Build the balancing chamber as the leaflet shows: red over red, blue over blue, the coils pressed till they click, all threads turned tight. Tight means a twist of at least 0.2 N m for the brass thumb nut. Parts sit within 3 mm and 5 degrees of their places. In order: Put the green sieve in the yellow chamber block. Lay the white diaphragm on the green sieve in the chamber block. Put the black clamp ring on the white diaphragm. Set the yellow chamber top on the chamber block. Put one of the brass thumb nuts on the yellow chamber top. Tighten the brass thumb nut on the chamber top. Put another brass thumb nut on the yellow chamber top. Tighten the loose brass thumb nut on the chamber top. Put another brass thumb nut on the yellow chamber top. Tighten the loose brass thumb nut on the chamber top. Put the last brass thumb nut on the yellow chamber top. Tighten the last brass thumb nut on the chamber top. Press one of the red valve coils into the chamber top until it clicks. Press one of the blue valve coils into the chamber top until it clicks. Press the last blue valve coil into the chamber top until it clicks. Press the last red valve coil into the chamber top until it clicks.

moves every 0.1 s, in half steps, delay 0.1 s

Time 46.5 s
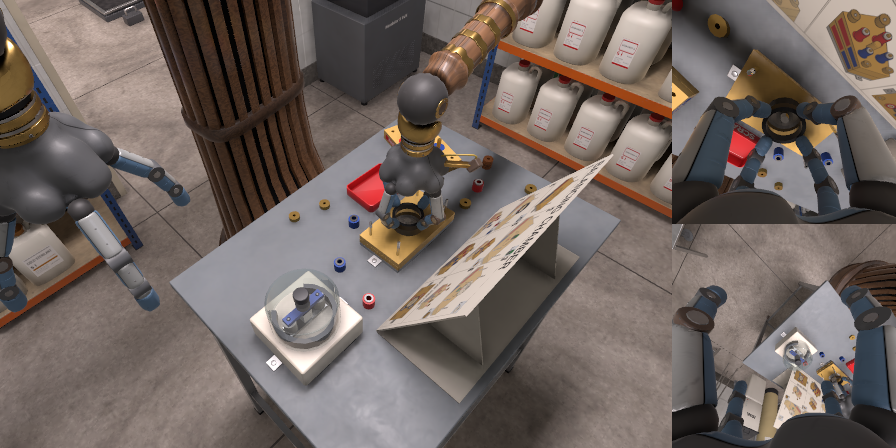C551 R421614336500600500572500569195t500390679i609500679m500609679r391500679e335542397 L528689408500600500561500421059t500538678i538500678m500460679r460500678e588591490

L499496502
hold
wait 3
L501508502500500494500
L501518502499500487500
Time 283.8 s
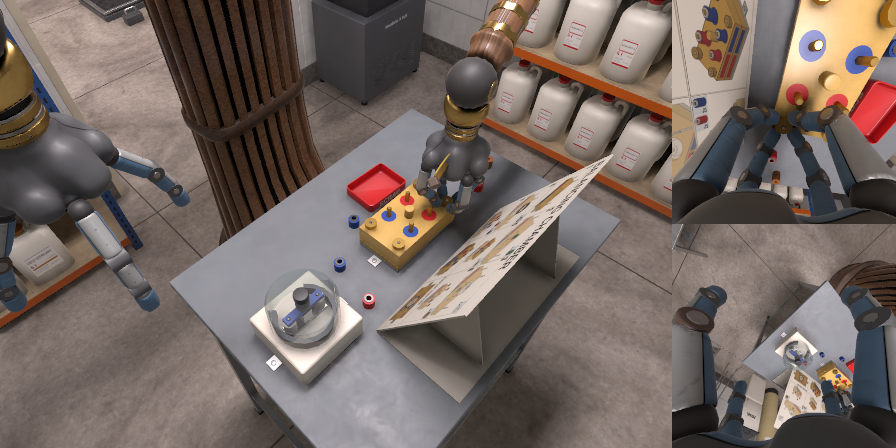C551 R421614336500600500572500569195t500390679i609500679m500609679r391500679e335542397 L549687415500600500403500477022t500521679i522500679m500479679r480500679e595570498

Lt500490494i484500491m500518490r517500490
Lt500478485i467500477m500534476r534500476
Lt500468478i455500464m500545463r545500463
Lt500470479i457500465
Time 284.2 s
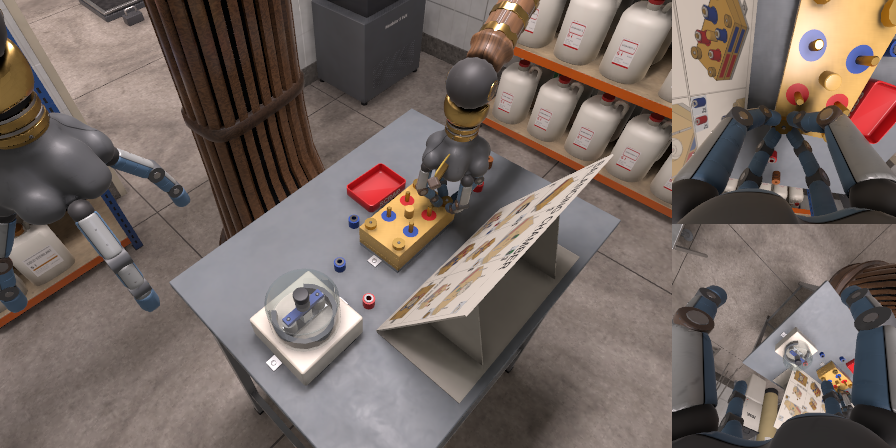C551 R421614336500600500572500569195t500390679i609500679m500609679r391500679e335542397 L549687415500600500403500477018t500519677i520500678m500482678r482500678e595571498

L499496502500504500500i457499466
L499496502500512500500r543500465
L499496502500514500500
L499496502500514500500
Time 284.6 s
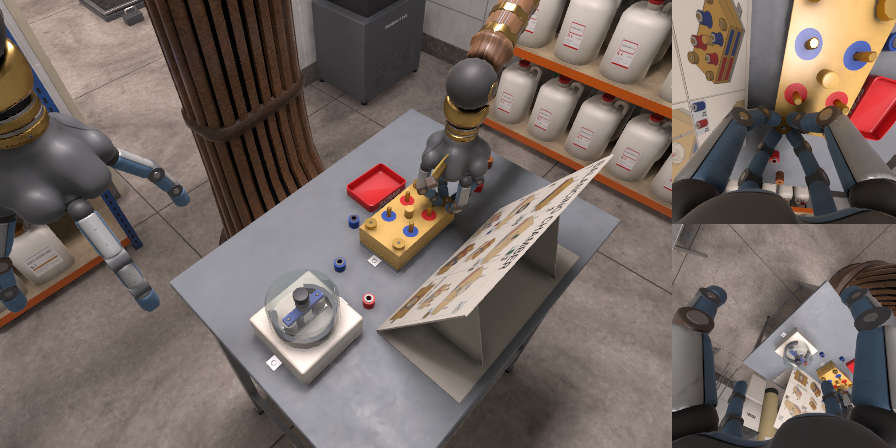C551 R421614336500600500572500569195t500390679i609500679m500609679r391500679e335542397 L549687415500600500401500483017t500518677i519499677m500482678r482501678e594571497

L499496502498516499500
L499496502498516499500
L499496504500516500500i459502466r544498464
L499496504500516500500
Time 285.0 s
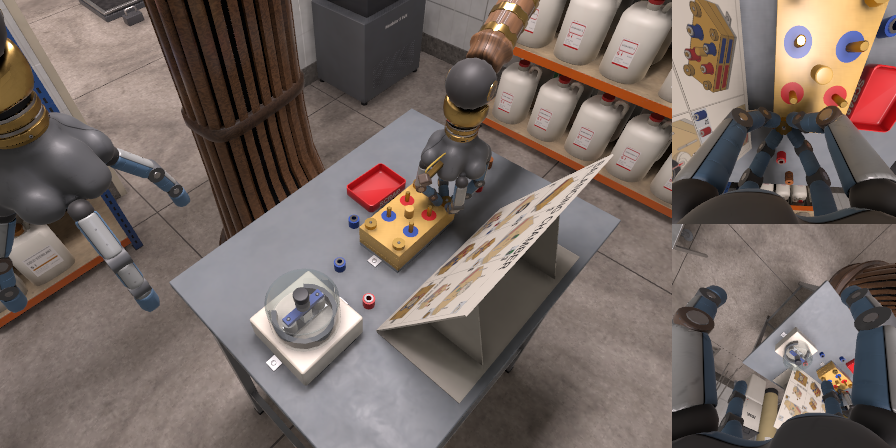C551 R421614336500600500572500569195t500390679i609500679m500609679r391500679e335542397 L549687415500600500400500494017t500518677i518498677m498482678r482502678e594571497

L499496504500514500500i459504467m504543465r544497464
L499496504500514500500
L499496504500516500500i459506467m506543464r544495464
L499496504498516499500
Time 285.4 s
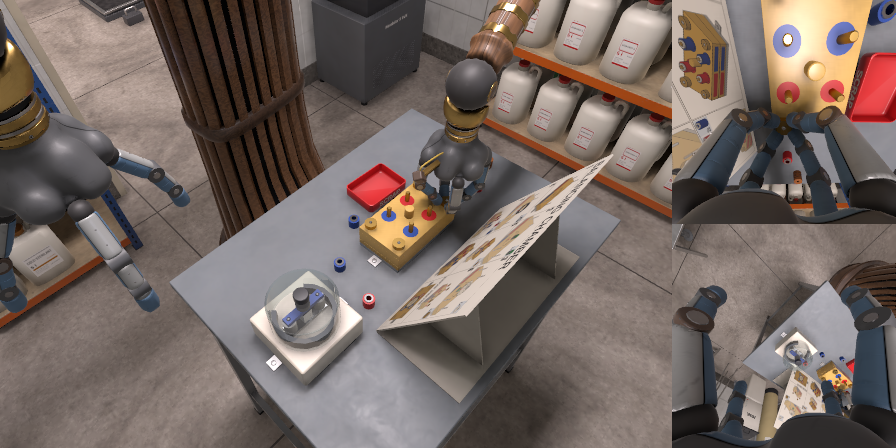C551 R421614336500600500572500569195t500390679i609500679m500609679r391500679e335542397 L549687415500600500400500505017t500518677i518497677m496482678r482503678e594570497

L501496504498510499500
Li460508468m508543465r544493464
hold
Li460509467m509543465r544491464
Lt500476484i466505474m504536473r537496472
Lt500490495i486503493m503515492r516497492
Lt500501500i501500500m500499500r500500501
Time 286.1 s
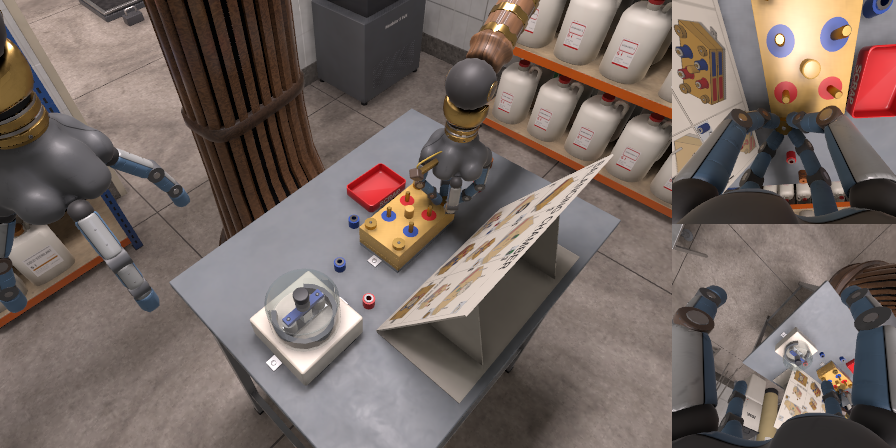C551 R421614336500600500572500569195t500390679i609500679m500609679r391500679e335541397 L549687415500600500401500512017t500518677i518496677m495482678r482504678e594570497

Lt500501500r499500500
L499498504500502500500t500501499i501500499m500499499r499500499
L499498502t500501499i501501499m500499499r498499499
Lt500504499i504501499m501495499r495499499
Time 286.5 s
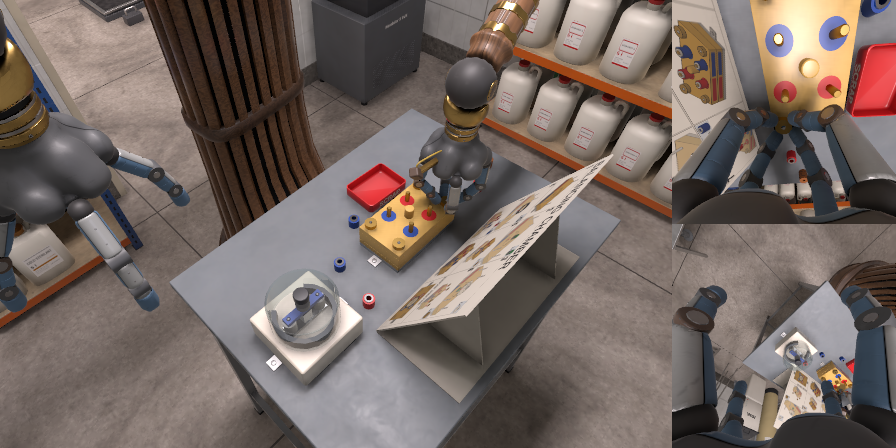C551 R421614336500600500572500569195t500390679i609500679m500609679r391500679e335541397 L549687415500600500401500513022t500521677i521495678m495479678r480504678e594570497

Lt500506501i506503501m503493501r492497500
Li505503501m504494501r494497500
Lm503497501r496497501
Li501502501
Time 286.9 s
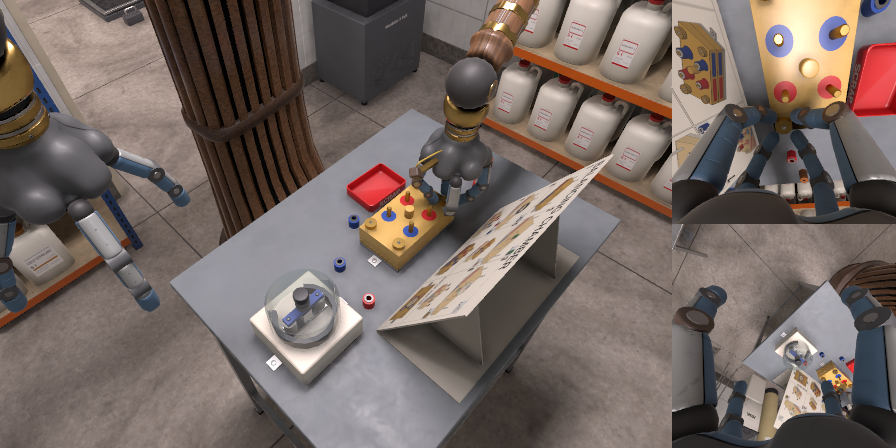C551 R421614336500600500572500569195t500390679i609500679m500609679r391500679e335542397 L549687415500600500401500513034t500527678i526498678m498473678r473501678e594570497

L501492504i501501501
L501484504
L504468507m501500500
L511454513
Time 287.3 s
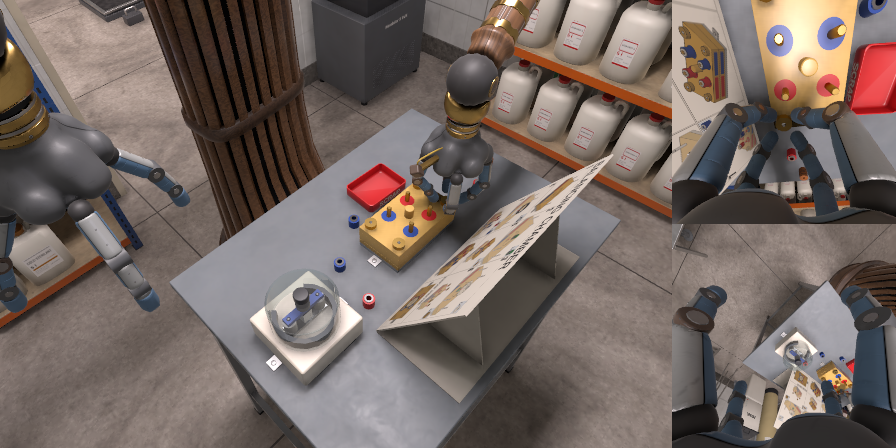C551 R421614336500600500572500569195t500390679i609500679m500609679r391500679e335542397 L549684415500600500401500513035t500527678i527500679m499473678r472500679e595569498

L532454536
L556464559
L569482573
L572500576
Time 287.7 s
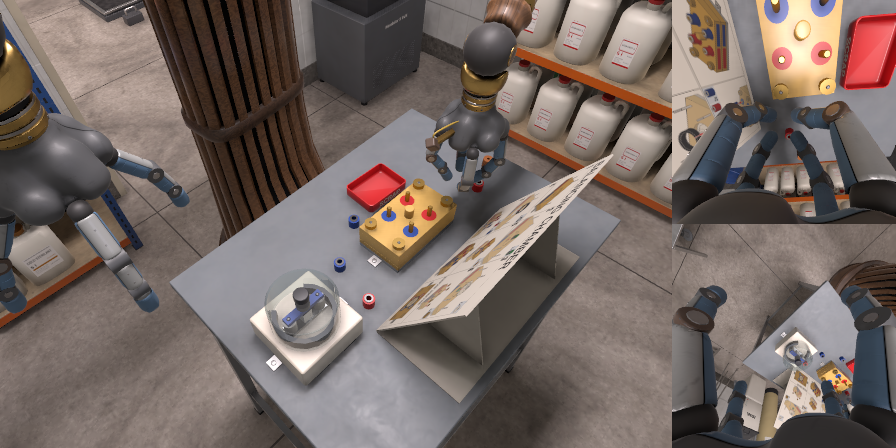C551 R420614336500600500572500569195t500390679i609500679m500609679r391500679e335542397 L558676424500600500401501513035t500527678i527500679m500473678r472500679e599562507

L568528571
L556552559
L535560539
L519558520
